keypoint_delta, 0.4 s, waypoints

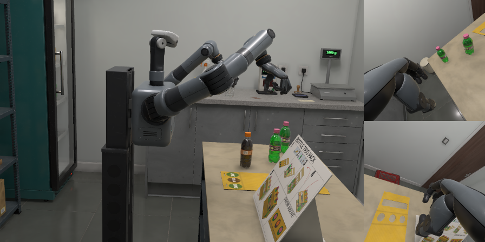R 402 280 1678, 0 100 0, 91 0 -42, 16, tips 17 23 108, 26 67 109, 6 44 75, -13 40 67. L 260 328 2246, 0 100 0, -100 0 6, 51, tips 17 -14 124, 27 -81 125, 6 -80 125, -13 -40 67. Base. Camera 663, 1 24 97, 100 -4 0

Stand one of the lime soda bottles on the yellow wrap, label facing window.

R488520415506501501493501496t500501500i500497499m500500499r500500500 L500500500505500500495500500t499498499i500503500m500502500r500500500 B500500500
